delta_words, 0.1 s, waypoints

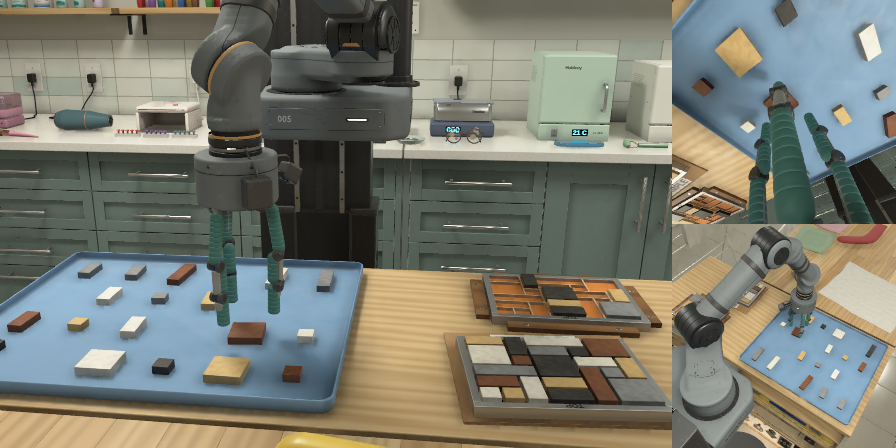R -122 354 788, 0 100 0, -100 0 0, 64. Base. Camera 406, 0 30 95, 100 0 0

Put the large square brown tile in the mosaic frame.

R left 1 down 5 tipaway 0 B500500500
